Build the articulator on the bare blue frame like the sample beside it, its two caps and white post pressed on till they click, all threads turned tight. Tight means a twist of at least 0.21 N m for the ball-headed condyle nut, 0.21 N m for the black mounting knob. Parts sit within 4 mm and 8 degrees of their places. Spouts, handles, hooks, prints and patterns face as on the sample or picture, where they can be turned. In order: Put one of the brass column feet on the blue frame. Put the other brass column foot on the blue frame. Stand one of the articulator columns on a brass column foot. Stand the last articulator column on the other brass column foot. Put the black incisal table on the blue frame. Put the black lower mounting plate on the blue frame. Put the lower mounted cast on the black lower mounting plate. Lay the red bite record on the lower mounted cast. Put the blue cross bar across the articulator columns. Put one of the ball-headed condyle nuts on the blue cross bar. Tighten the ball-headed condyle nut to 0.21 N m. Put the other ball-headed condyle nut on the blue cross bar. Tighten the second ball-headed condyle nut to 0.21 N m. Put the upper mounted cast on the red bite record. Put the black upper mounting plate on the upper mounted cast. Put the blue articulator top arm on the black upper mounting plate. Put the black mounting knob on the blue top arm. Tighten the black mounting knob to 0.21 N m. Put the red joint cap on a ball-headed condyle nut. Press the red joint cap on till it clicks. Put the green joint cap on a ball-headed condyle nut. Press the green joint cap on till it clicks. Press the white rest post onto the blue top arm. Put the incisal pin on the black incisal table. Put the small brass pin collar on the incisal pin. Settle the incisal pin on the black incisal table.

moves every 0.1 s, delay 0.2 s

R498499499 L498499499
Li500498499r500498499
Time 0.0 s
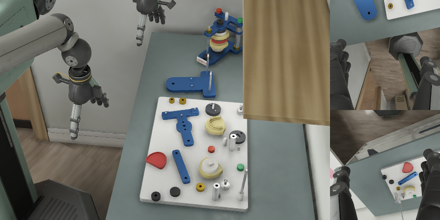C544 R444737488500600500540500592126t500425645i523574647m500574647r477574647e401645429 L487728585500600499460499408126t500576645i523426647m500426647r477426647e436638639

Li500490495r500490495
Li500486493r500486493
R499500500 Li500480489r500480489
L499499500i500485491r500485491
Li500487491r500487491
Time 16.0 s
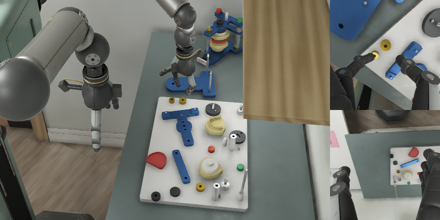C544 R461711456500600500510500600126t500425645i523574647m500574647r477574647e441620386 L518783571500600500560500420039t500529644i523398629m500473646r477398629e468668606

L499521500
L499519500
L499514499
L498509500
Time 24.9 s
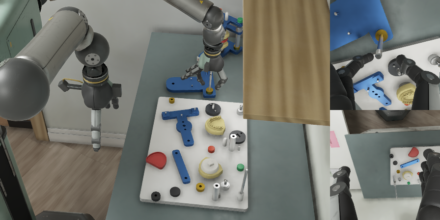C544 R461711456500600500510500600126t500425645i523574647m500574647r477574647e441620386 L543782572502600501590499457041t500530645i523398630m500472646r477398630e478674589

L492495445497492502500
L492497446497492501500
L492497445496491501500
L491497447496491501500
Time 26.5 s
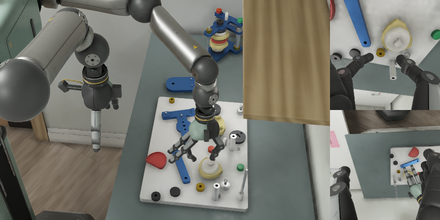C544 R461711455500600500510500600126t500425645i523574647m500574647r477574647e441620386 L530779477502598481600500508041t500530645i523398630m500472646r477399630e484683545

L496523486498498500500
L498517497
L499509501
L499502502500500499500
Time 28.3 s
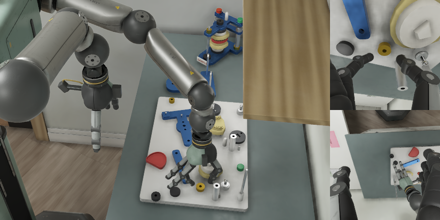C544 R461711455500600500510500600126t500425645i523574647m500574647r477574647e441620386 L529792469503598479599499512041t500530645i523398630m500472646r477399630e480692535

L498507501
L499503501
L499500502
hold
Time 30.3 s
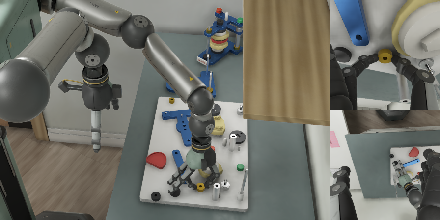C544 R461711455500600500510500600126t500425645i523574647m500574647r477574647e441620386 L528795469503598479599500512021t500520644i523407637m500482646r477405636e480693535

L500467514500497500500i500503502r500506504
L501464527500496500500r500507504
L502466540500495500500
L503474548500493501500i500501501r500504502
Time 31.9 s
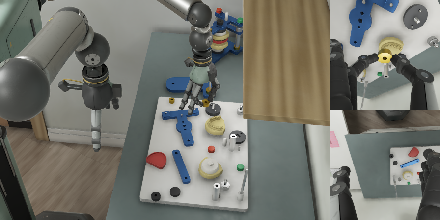C544 R461711456500600500510500600126t500425645i523574647m500574647r477574647e441620386 L537769546512598482583500555021t500520645i523416643m500481646r477420645e471679601

L504494554501490500500
L504494554500490500500
L504494554500491500500
L504494554500491499500
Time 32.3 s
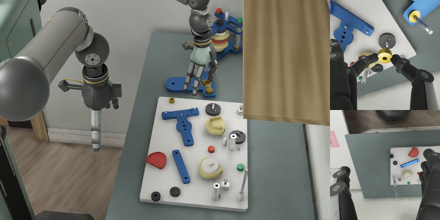C544 R461711456500600500510500600126t500425645i523574647m500574647r477574647e441620386 L539767570515598485574500567021t500520645i523416643m500481646r477420645e464676611

L504494553500491499500
L504494553501492500500
L504494552501492500500
L503496546501493500500
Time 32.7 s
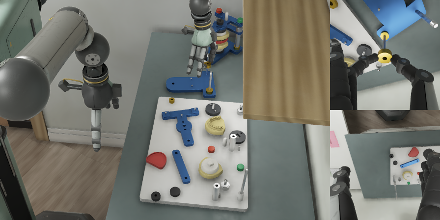C544 R461711456500600500510500600126t500425645i523574647m500574647r477574647e441620386 L542765594517598487564499576021t500520645i523416643m500481646r477420645e459675616

L502500537500495500500
L501505525500497499500
L500509513501498499500
L499506505501499500500
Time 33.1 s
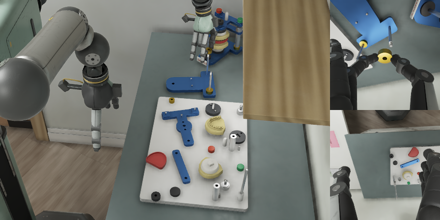C544 R461711456500600500510500600126t500425645i523574647m500574647r477574647e441620386 L544766611518598488558500581021t500520645i523416643m500481646r477420645e459675616

hold
L498498498
hold
hold
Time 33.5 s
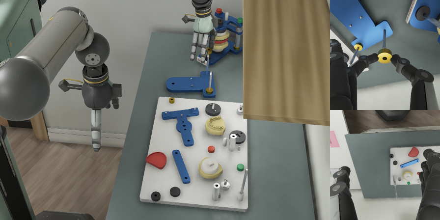C544 R461711456500600500510500600126t500425645i523574647m500574647r477574647e441620386 L544768613518598489557499582021t500520645i523416643m500481646r477420645e459676616

L500500499
L501501499
L500501499500500501500
hold
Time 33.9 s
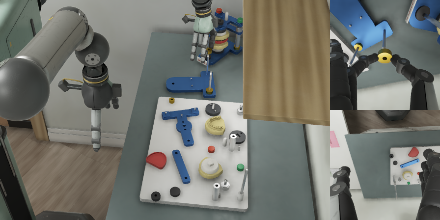C544 R461711456500600500510500600126t500425645i523574647m500574647r477574647e441620386 L544768613518598489557499582021t500520645i523416643m500481646r477420645e460676615

hold
hold
hold
hold
L499498498
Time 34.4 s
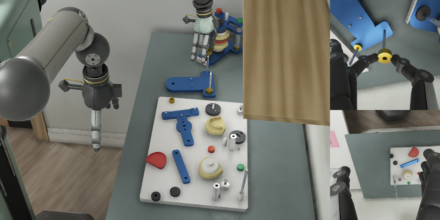C544 R461711456500600500510500600126t500425645i523574647m500574647r477574647e441620386 L544769613517598488557500582021t500520645i523416643m500481646r477420645e461677614

L499498497
L498498497
hold
hold
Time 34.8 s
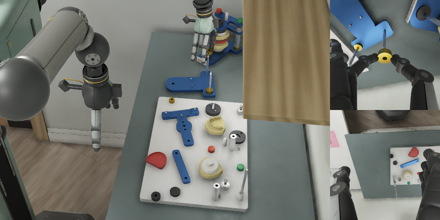C544 R461711456500600500510500600126t500425645i523574647m500574647r477574647e441620386 L544769612517598489557500582021t500520645i523416643m500481646r477420645e461677614

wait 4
L499499498
L498500498
L498501498
L498501499
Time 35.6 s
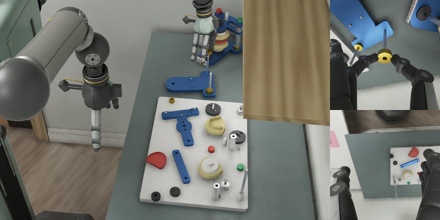C544 R461711456500600500510500600126t500425645i523574647m500574647r477574647e441620386 L544769612517598488557500582021t500520645i523416643m500481646r477420645e461677614

L499502499
L499502499
L498502499
L498501499
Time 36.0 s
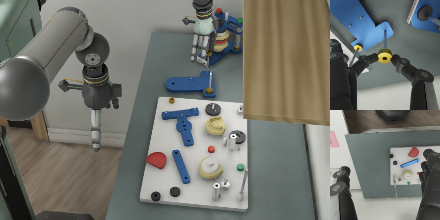C544 R461711456500600500510500600126t500425645i523574647m500574647r477574647e441620386 L544770612517598488557500582021t500519645i523416643m500481646r477420645e461677614

hold
hold
hold
L498502499499500499500
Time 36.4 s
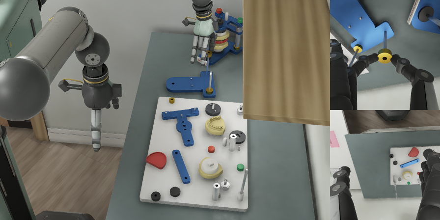C544 R461711456500600500510500600126t500425645i523574647m500574647r477574647e441620386 L544771612517598488557500582021t500519645i523416643m500481646r477420645e461678614

L498505499
L499506499500500499500
L499505499500500499500
hold
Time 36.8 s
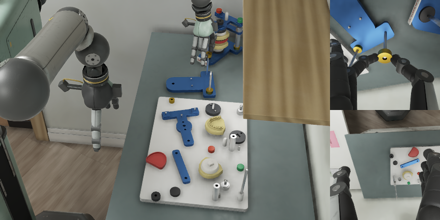C544 R461711456500600500510500600126t500425645i523574647m500574647r477574647e441620386 L544773612518598488557500582021t500519645i523416643m500481646r477420645e461679614

hold
hold
L499503499
L499509499
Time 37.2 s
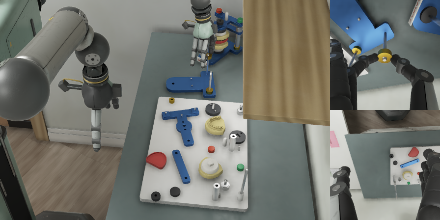C544 R461711456500600500510500600126t500425645i523574647m500574647r477574647e441620386 L544774612518597487557500582021t500519645i523416643m500481646r477420645e460679614

L499516498
L499521499
L499526499
L499528499
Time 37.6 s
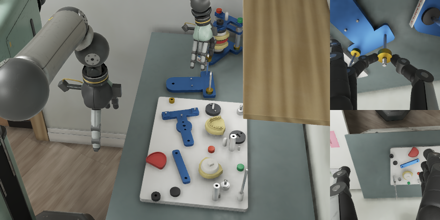C544 R461711456500600500510500600126t500425645i523574647m500574647r477574647e441620386 L544780612518598487557500582021t500519645i523416643m500481646r477420645e462683612

L499524499
L499520499
L499515499
L499510499
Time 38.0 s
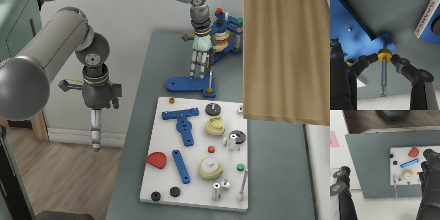C544 R461711456500600500510500600126t500425645i523574647m500574647r477574647e441620386 L544792612518598487557500582021t500519645i523416643m500481647r477420645e464690606

L499505499
hold
hold
Lt500492497i500496498m500515495r500501500
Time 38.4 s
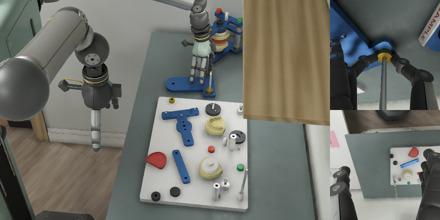C544 R461711456500600500510500600126t500425645i523574647m500574647r477574647e441620386 L544796612518597487557500582021t500519645i523416643m500481647r477420645e465692604

Lt500497499i500499499m500505499
Lt500501500i500501500m500499500r500499500
Li500501501r500499500
Lt500501500
L498498498t500501500m500500499
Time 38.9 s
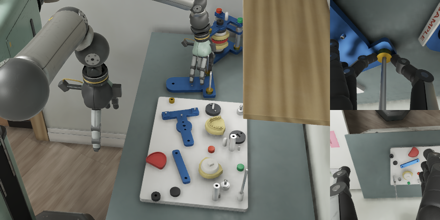C544 R461711456500600500510500600126t500425645i523574647m500574647r477574647e441620386 L544796612518597487557500582024t500520645i523416643m500479647r477420644e465692604

Lt500504500i500498499m500498500r500496498
Lt500509500i500492495m500494500r500490494
Lt500509500i500488491m500493500r500484490
Lt500506500i500492494m500495500r500484489
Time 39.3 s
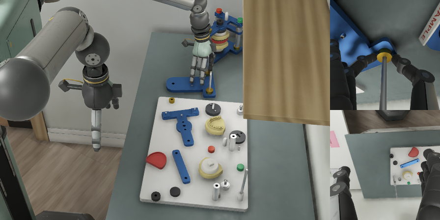C544 R461711456500600500510500600126t500425645i523574647m500574647r477574647e441620386 L545796612518597487557500582027t500522645i523414642m500478647r477418644e465691605

Li500489491m500498500r500488491
L498497499i500489491r500493494
L498489499i500491493r500496496
L498480499i500493494r500497498
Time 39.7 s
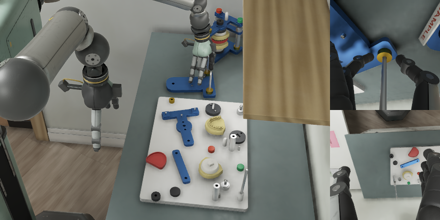C544 R461711456500600500510500600126t500425645i523574647m500574647r477574647e441620386 L544796612518597487557500582040t500529645i523406636m500472647r477401632e465691605

L497469499e496481513
L497460499i500498498e495474515
L498452498e495474513
L498448495
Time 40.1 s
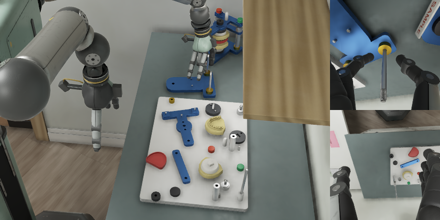C544 R461711456500600500510500600126t500425645i523574647m500574647r477574647e441620386 L544786612519597488557500582040t500530645i523398629m500472647r477397629e462683612

L498453482
L498463467499501500500
L498478454499502499500
L497492447499502499500
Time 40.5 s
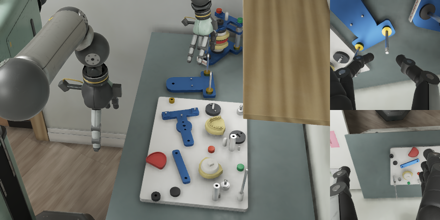C544 R461711456500600500510500600126t500425645i523574647m500574647r477574647e441620386 L544766607519597487557499582040t500530645i523397629m500472647r477398629e458674617

L497500443499502499500
L498502444499502499500
L498504444499502499500
L498503443498503499500e515503484
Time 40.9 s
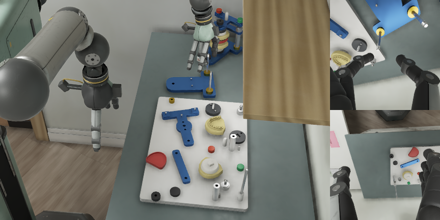C544 R461711456500600500510500600126t500425645i523574647m500574647r477574647e441620386 L543763585520597486560499580040t500530645i523397629m500472647r477398629e460675615

L497503444498503499500
L497503444499502498500
L497503445499502498500
L497503444498503498500
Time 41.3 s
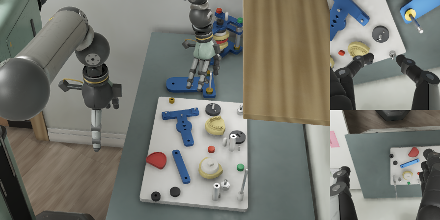C544 R461711456500600500510500600126t500425645i523574647m500574647r477574647e441620386 L542764560521596483563500578040t500530645i523397629m500472647r477398629e466677608

L497504444498503498500
L498503445499503499500
L498503445499503499500
L498503445498503498500e517505467
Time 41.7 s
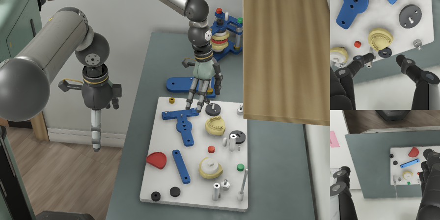C544 R461711456500600500510500600126t500425645i523574647m500574647r477574647e441620386 L541766536523595480566500575040t500530645i523397629m500472647r477398629e473681598

L497504445498502498500e515505466
L498503446499502498500e514505463
L497503445499503498500
L498503445499502498500
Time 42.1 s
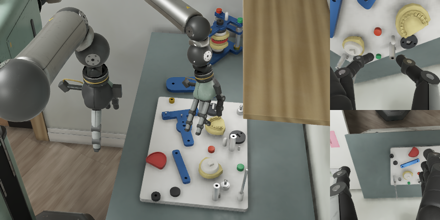C544 R461711455500600500510500600126t500425645i523574647m500574647r477574647e441620386 L540768511524594477568501573040t500530645i523397629m500472647r477398629e479683583

L497503445498502499500
L497503444498502499500
L498503446499502498500
L497503447499502498500
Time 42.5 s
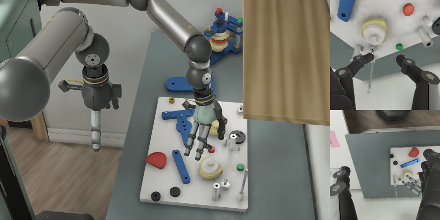C544 R461711455500600500510500600126t500425645i523574647m500574647r477574647e441620386 L540770487524593474571501570040t500530645i523397629m500472647r477398629e483686564

L497505454499502499500
L498506461
L499509475499501499500
L498511487
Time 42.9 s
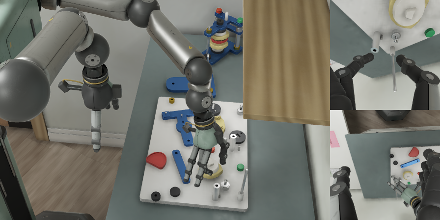C544 R461711455500600500510500600126t500425645i523574647m500574647r477574647e441620386 L539772465525593472573501568040t500530645i523397629m500472647r477398629e483688545

L498507497
L499501501
hold
hold
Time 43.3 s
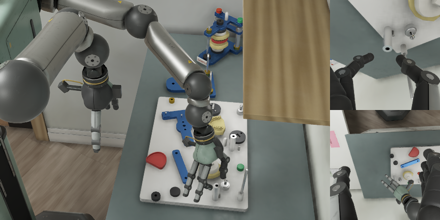C544 R461711455500600500510500600126t500425645i523574647m500574647r477574647e441620386 L538776459525593472573501568040t500530645i523397629m500472647r477398629e482690541

hold
hold
L499499502
L499499503
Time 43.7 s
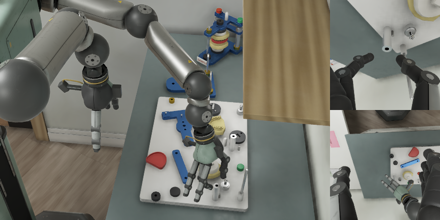C544 R461711455500600500510500600126t500425645i523574647m500574647r477574647e441620386 L538776459525592472573501568040t500530645i523397629m500472647r477398629e482690541

hold
hold
hold
L499505501t500497500m500504500
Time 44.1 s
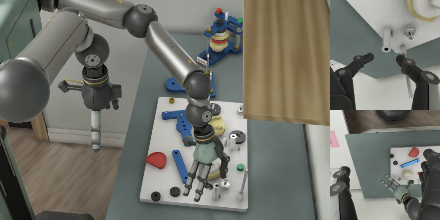C544 R461711455500600500510500600126t500425645i523574647m500574647r477574647e441620386 L539776460525592472573501568040t500530645i523397629m500472647r477398629e482690542

L500511501i500501501m500504499
L499516502t500493498i500504504m500510497r500503502
L499518502t500498500i500500499m500502500r500500499
L499516502t500497500i500500499m500504500r500500499
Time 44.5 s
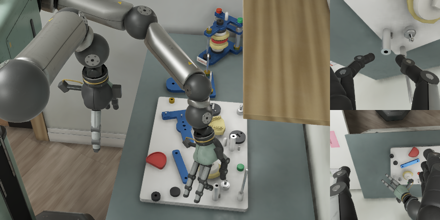C544 R461711455500600500510500600126t500425645i523574647m500574647r477574647e441620386 L539780460525592472573501568035t500527645i523398629m500475646r477398629e481692540

L500509501t500501501i500498498m500497502r500498498
L498504501m500498501r500499500
L498501501r500499500
hold
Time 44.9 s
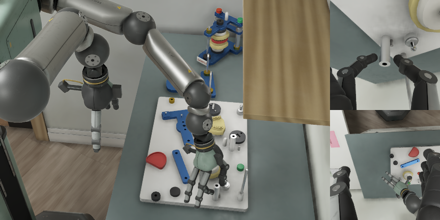C544 R461711455500600500510500600126t500425645i523574647m500574647r477574647e441620386 L539786460525592472573501568030t500525645i523398629m500478646r477398629e480695539

hold
L499499501500499499500t500498500m500502500
Lt500495500m500505500
L498499501500500500500t500495500m500505500
